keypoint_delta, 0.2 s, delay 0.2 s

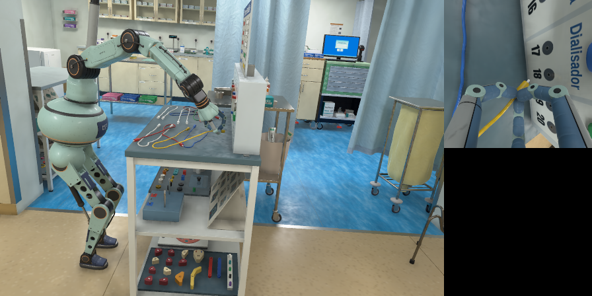R 20 422 1438, 52 82 26, 76 -29 -59, 2, tips 0 -10 132, 5 3 129, -9 7 133. Base. Camera 1336, 2 33 94, 100 -7 0

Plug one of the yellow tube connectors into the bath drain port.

R488483500500501493493503498t500506496i497498498m508494494 B500500500
